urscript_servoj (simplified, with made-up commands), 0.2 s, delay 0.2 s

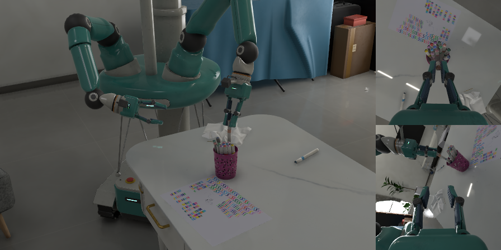R joints -18 70 85 77 59 92, 472 216 187, -21 95 -23, 57 -8 -82, 43. L joints 40 22 106 17 27 105, 470 461 186, 42 -13 -90, -30 -95 0, 11. Torso joints 343. Camera 1786 806 832, -84 -32 -43, -33 94 -4
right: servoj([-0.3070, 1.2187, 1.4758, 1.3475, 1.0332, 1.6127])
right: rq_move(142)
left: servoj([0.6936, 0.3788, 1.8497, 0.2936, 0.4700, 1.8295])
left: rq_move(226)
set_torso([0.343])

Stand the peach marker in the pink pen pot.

right: servoj([-0.3069, 1.2192, 1.4750, 1.3471, 1.0339, 1.6130])
left: servoj([0.7157, 0.4518, 1.8636, 0.3757, 0.3912, 1.7235])
left: rq_move(255)
